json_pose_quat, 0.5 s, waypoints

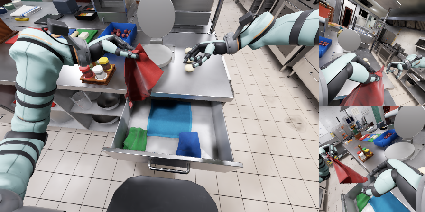R 516 -57 1072, -62 66 -42, 78 58 -24, 20, tips 13 17 104, 13 62 105, 5 37 62. L 463 111 1131, -2 -94 -35, -100 1 1, 0, tips 13 -31 106, 14 -43 105, 6 -38 53. Base. Head 6 46. Camera 155 8 1326, 57 7 -82, 10 -100 -2
{"right": {"position": [0.516, -0.057, 1.072], "rotation": [0.521, -0.435, -0.720, -0.145], "gripper": 0.020, "thumb": [0.013, 0.017, 0.104], "index": [0.013, 0.062, 0.105], "middle": [0.005, 0.037, 0.062]}, "left": {"position": [0.463, 0.111, 1.131], "rotation": [0.408, 0.577, -0.583, 0.400], "gripper": 0.000, "thumb": [0.013, -0.031, 0.106], "index": [0.014, -0.043, 0.105], "middle": [0.006, -0.038, 0.053]}, "base": [0.000, 0.000, 0.000], "head": [0.098, 0.799]}

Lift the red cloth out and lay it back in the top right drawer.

{"right": {"position": [0.478, 0.017, 1.072], "rotation": [0.680, -0.466, -0.533, -0.191], "thumb": [0.012, 0.017, 0.104]}, "left": {"thumb": [0.014, -0.046, 0.101], "index": [0.016, -0.031, 0.101], "middle": [0.006, -0.038, 0.052]}, "head": [0.100, 0.799]}
